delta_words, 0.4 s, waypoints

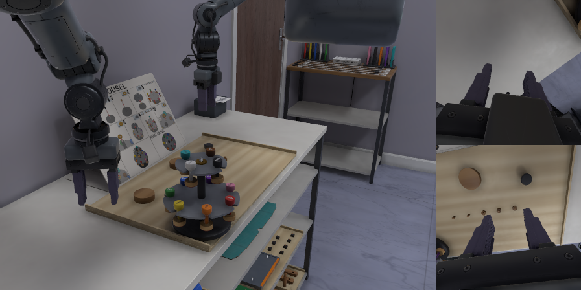R -33 399 1317, 0 100 0, 45 0 89, 48. L -241 418 736, 0 100 0, 100 0 8, 53. Base. Camera 1420, 0 38 92, 100 0 0

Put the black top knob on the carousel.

R right 1 down 105 away 62 ccw 7 L down 1 B500500500
